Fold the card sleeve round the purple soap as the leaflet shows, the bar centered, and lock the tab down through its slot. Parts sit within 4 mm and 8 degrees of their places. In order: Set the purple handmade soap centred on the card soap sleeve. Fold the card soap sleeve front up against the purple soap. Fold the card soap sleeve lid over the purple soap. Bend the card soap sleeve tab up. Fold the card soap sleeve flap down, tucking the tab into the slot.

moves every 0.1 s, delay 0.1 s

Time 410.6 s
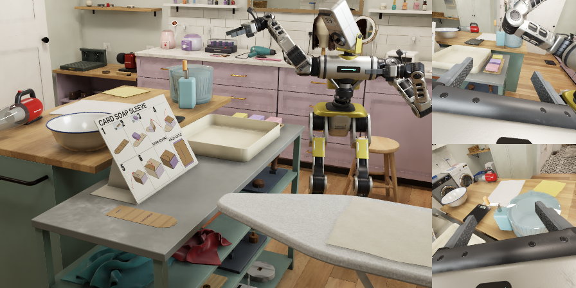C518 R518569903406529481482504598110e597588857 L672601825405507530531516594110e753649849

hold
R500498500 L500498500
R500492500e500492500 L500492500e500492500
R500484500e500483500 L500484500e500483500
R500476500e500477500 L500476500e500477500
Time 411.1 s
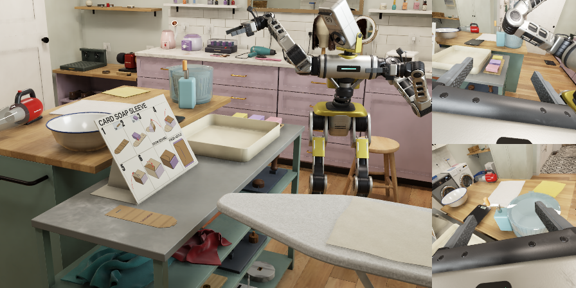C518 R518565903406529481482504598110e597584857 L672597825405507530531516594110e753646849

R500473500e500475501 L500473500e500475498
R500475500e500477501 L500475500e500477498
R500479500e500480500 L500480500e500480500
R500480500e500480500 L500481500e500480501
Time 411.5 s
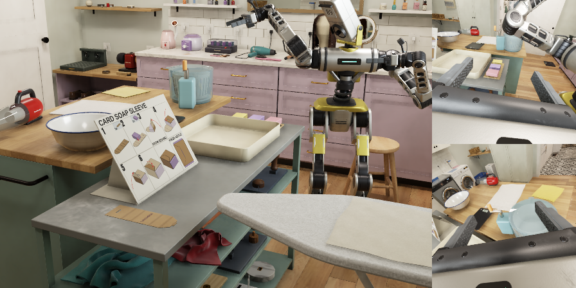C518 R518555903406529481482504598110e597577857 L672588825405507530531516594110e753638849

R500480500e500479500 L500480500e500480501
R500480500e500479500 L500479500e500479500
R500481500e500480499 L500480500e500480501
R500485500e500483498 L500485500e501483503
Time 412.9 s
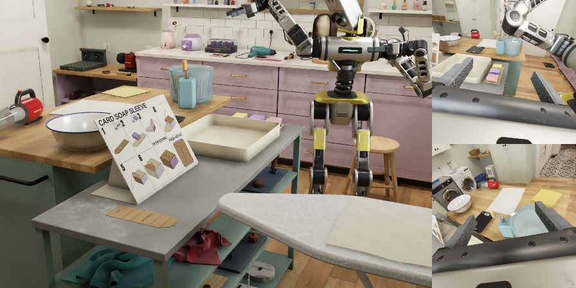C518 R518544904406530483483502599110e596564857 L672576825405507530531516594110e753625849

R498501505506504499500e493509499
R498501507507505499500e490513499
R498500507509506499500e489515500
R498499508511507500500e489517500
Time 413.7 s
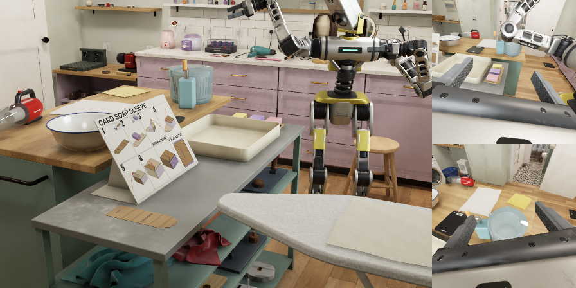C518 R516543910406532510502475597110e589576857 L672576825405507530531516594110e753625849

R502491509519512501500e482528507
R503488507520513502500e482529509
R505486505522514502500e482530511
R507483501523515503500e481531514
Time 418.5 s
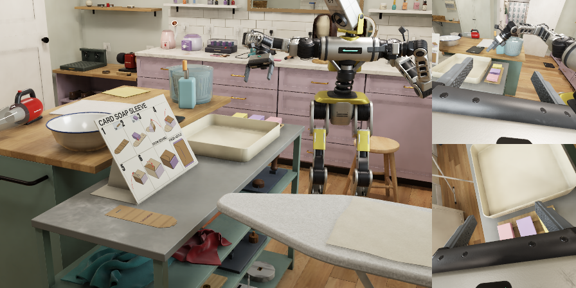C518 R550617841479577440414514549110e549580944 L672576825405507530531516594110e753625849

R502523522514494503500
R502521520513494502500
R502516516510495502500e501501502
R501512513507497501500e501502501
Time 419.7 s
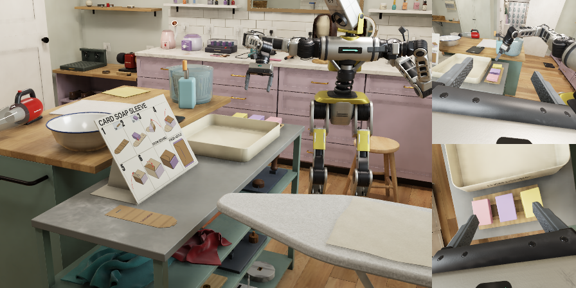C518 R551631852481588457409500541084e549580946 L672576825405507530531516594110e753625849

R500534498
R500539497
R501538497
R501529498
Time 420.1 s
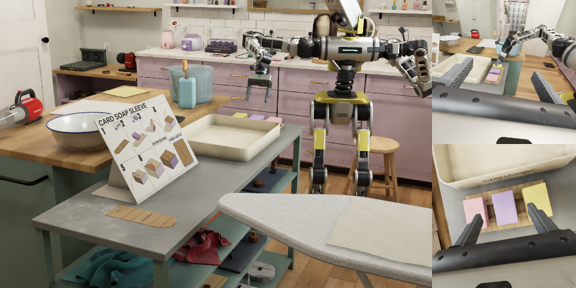C518 R551645851481588458409500541084e548580944 L672576825405507530531516594110e753625849

R500518500
R500508500
hold
R500500500
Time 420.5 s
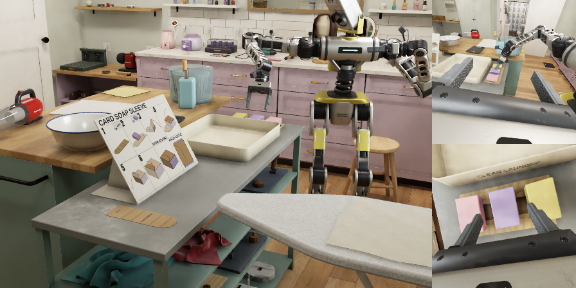C518 R551651850481588457409500541084e548581941 L672576825405507530531516594110e753625849

hold
R500501500
R499505498
R499511496
R498518494
R498522494
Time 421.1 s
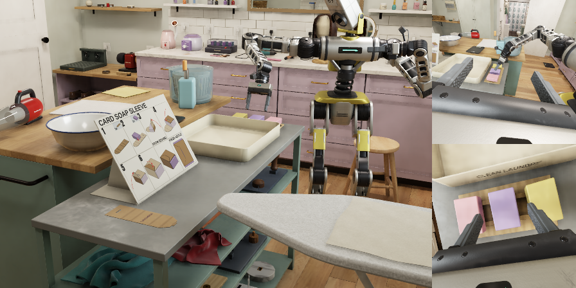C518 R551654849481588457409500541084e547582940 L672576825405507530531516594110e753625849

R498522495
R499520497
R500515499
R500510500
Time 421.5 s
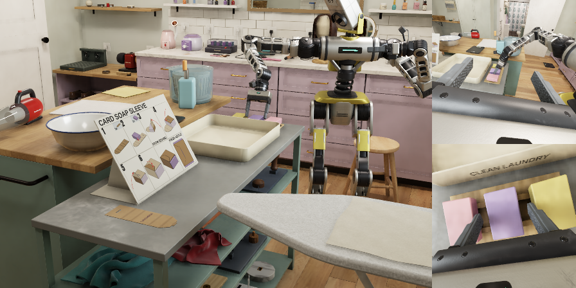C518 R550663847481588457409500541084e546585935 L672576825405507530531516594110e753625849

R500505500
R500502499
hold
R500500500500500501460
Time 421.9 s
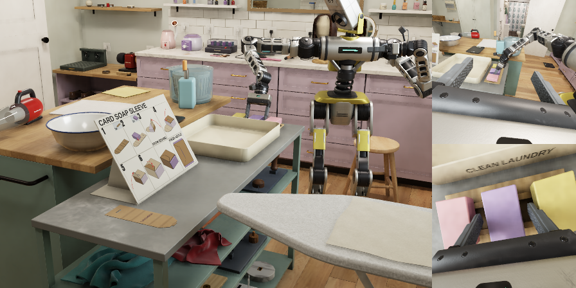C518 R550666847481588457409500541084e546586934 L672576825405507530531516594110e753625849

R500500500500500501460
R500500500500500500460
R500500500500500499490
R500500500500500500490
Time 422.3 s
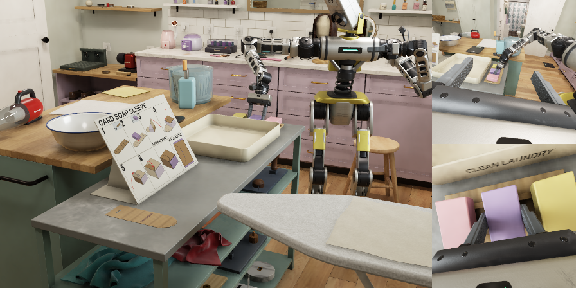C518 R550665847480588457409500541059e546586934 L672576825405507530531516594110e753625849

R500500500500500500490
hold
hold
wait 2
R500497500 L496502499500499499500
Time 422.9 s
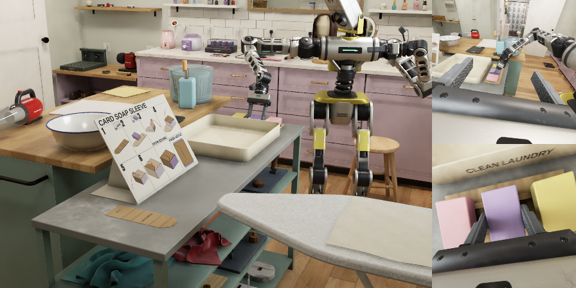C518 R550665847480588457409500541059e546586934 L672576825405507530531516594110e753625849

R500493500 L490506498501497498500
R500486500 L481511497502494496500
R500481500 L473515495502491494500
R500474500 L465520493503489493500
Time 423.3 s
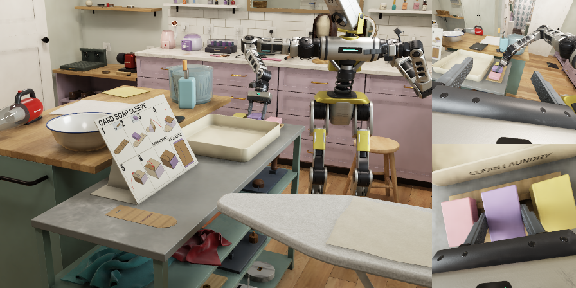C518 R550662847481588457409500541059e546585935 L666580824404511524525513596110e752625849

R502470500 L459524492503487491500
R504467500499499500500 L456525492504486491500
R507466499498498501500 L456525492504486491500
R512466499498496501500e502499510 L457526492504486490500e479497493
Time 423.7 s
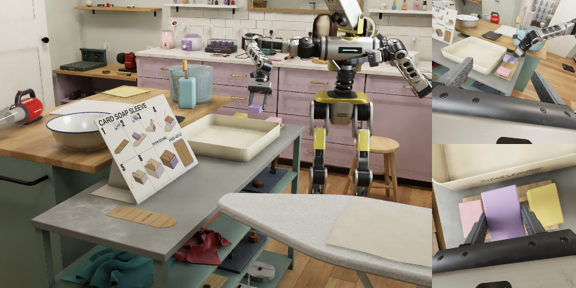C518 R551649847481588456409500540059e547582939 L649590820403522507508505600110e748625848

R516466499497495501500 L458525492503486490500
R515470499497496501500 L463522493503487492500
R513475500497496501500 L470518494502489493500
R510482499498497501500 L479513495502492495500
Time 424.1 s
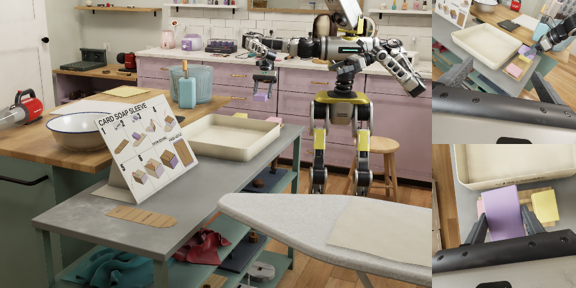C518 R558634847482585451406500534059e548581943 L630601817407536489488501599110e737622844

R507489499499498500500 L487508497501495497500
R504495499 L494504498
hold
R500499500
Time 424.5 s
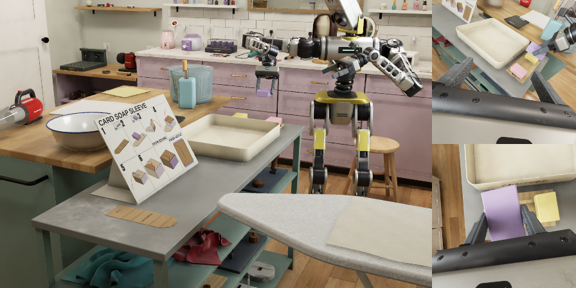C518 R560631847483585450405500532059e548581943 L627603816409539485484500599110e734622844

hold
B500500501
B500500507
B500500519
L501500500 B500500534
R501500499 B500500547
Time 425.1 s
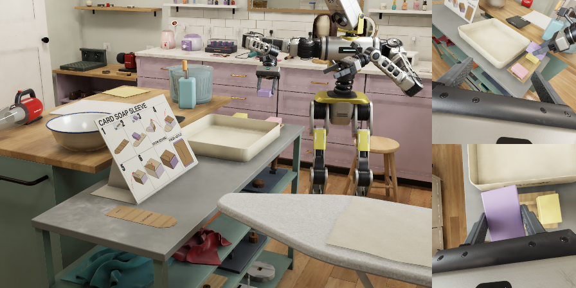C518 R563631842485585449404500529059e548581936 L631603815410539482480500598110e738622847

B500500558
R501499499 L501500500 B500500566
R501499500 B500500572
R501499500 L501500500 B500500575
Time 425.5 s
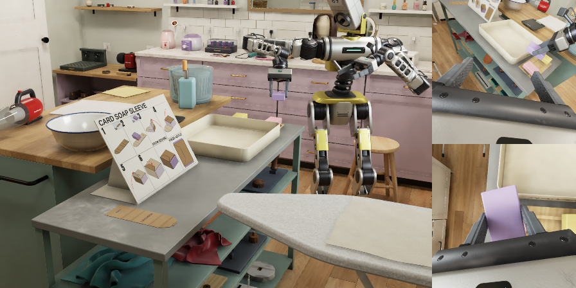C518 R577631826493585448401500514059e548581918 L649603809413539468466500594110e749622856

B500500576
B500500573
R500500500499500500500 B500500567
B500500559
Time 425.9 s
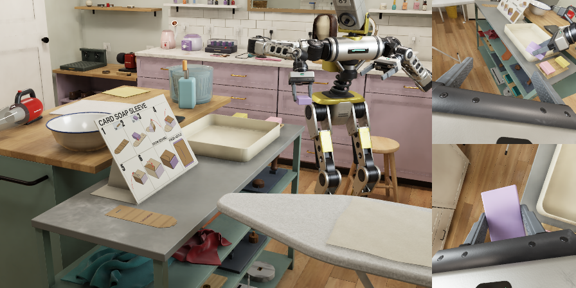C518 R606631805506585448401500489059e555581884 L680603806424539448444500583110e766622878

B500500550
R499499501 B500500538
L499500500 B500500524
hold
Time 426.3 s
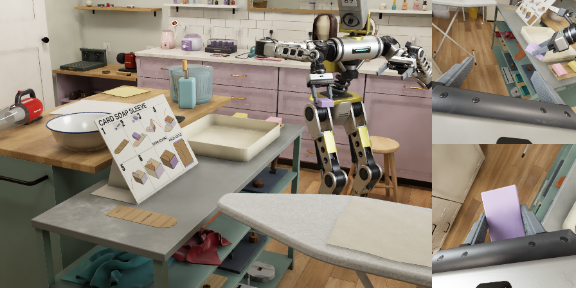C518 R623631796513585448403500476059e562581870 L696603808432539438433500574110e771622889

R499499501 L498500500 B504500498
B511500489
R500500499 L500500499 B519500483
B527499476
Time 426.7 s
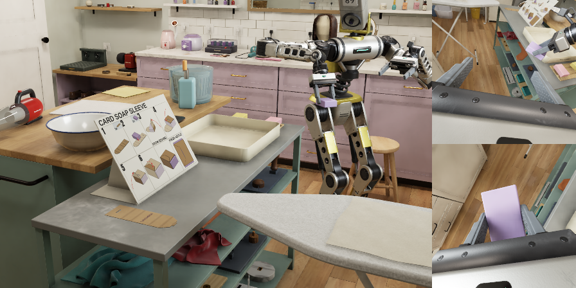C518 R623631795513585448403500476059e562581870 L696603806431539438433500574110e771622886

R499500500 L500500499 B535499470
B542499463
B548498457
B553497452
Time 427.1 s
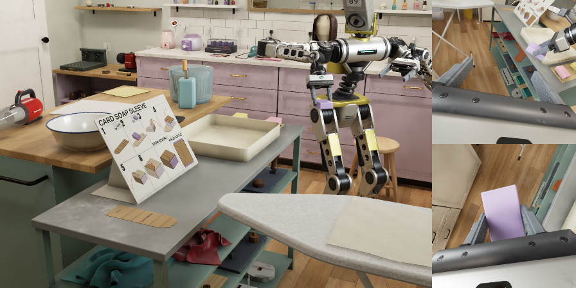C518 R616631786507585447401500487059e563581867 L690603789425539446441500581110e773622857

B558497448
R499500500 L499501500 B563497444
B567497440
B569496437
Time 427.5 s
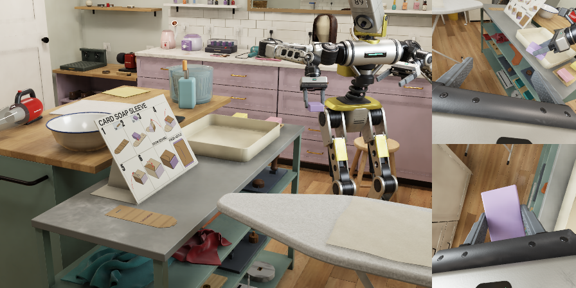C518 R604631774499585447400500502059e564581862 L677603765418539458455500589110e770622818

B571496436
B572495435
B573495435
B572496435
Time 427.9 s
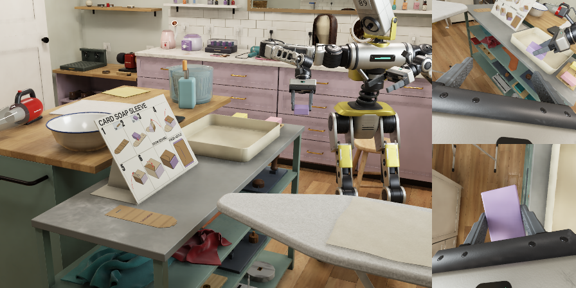C518 R588631763490585448402500519059e564581858 L659603743412539473470500596110e761622784

B570496437
L500499500 B567496439
B564496442
B560497446
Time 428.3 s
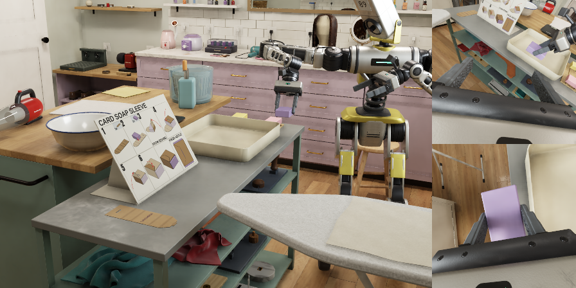C518 R567631754479585451408500539059e563581851 L632603719408539492491500600110e738622734

B555498451
B549498456
R500500500 B543499461
B537499467
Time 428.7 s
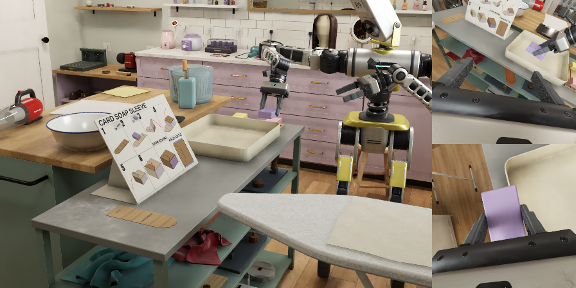C518 R553631750473585454414500551059e562581848 L613603707408539504504500600110e723622713

B530499473
B522499480
L501500501 B514500487
R501498500 L502499500
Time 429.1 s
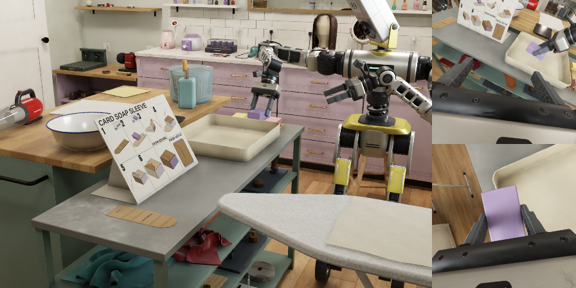C518 R543632749469585457419500558059e561581845 L599603701409539512513500599110e709622696

hold
R501499500
hold
hold
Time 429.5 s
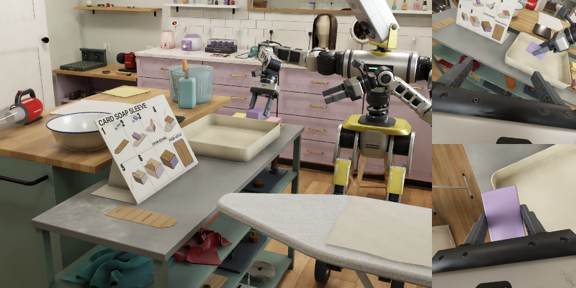C518 R543631749469585457419500558059e561581845 L599603700409539512513500599110e709622696

hold
hold
B502500500
B507500500
B516500500
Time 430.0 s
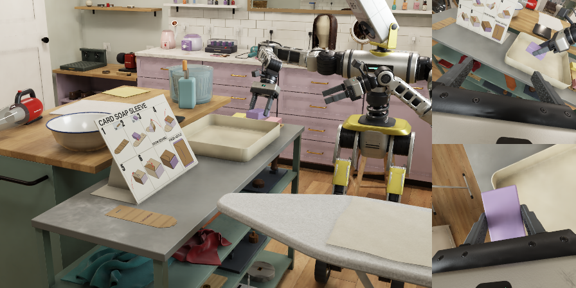C518 R543631748469585457419500558059e560581844 L599603700409539512513500599110e709622695

B525500501
B534500501
B542500501
B550500501
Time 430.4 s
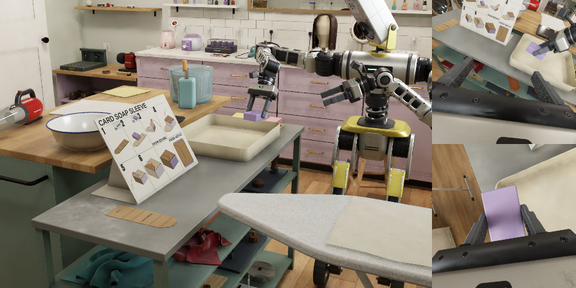C518 R540631740469585457419500558059e557581836 L595603691409539512513500599110e705622687

B556500501
B561500502
B565500502
B568500502
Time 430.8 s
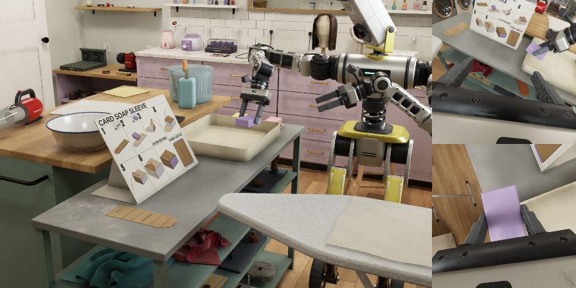C518 R530631718469585457419500558059e547581814 L586603670408539511512500599110e696622666

B570500501
B571500501
B571500502
B569500502
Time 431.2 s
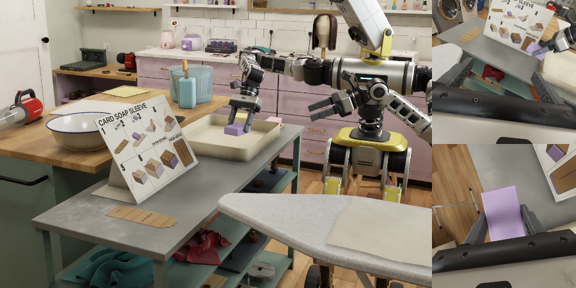C518 R519631690469585456418500558059e535581786 L575603642408539511512500599110e685622638

B566500502
B562500501
B558500501
B552500501
